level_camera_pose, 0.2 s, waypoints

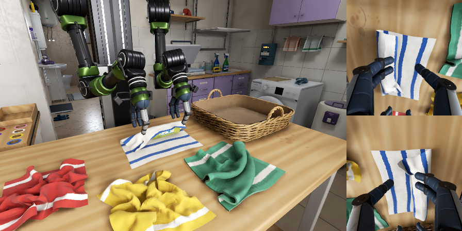R -121 279 602, -5 100 8, -50 -9 86, 44, tips 0 -31 145, 12 30 147, -12 30 146. L 28 279 689, -4 100 8, 51 9 -86, 44, tips 0 31 145, 12 -30 147, -12 -30 147. Base. Camera 1263, 0 36 93, 100 0 0
R470570400495600508450491586044t500500500i500500500m500500500 L507570422496600508551509414044t500500500i500500500m500500500 B500500500

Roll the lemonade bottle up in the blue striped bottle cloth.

R465570397497600505450494586044 L502570425500600502551502414053t500506500i500494500m500494500
